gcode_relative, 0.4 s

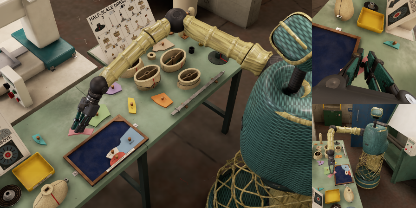R 942 61 852, 40 55 -74, 81 -58 1, 13. Camera 385 977 2176, 13 -64 -76, -99 -17 -2

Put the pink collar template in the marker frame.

G91 G1 X-8.0 Y41.5 Z-10.9 A0.0 B0.1 C24.1 S0.0
